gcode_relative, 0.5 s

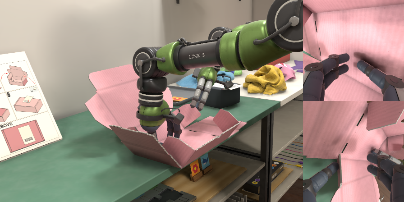R 510 -87 888, 7 70 -71, -47 65 59, 52, tips 0 -36 145, 12 33 147, -12 33 147. L 514 87 845, -5 -56 -83, 20 81 -56, 14, tips 0 15 144, 12 -16 146, -12 -16 146. Base. Camera 112 851 1189, 49 -83 -26, -87 -49 -6

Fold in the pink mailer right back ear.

T1 G91 G1 X23.0 Y54.8 Z-11.1 A0.0 B0.5 C-0.5 S49.5
T2 G91 G1 X-0.5 Y0.0 Z0.3 A0.0 B0.0 C0.0 S49.1
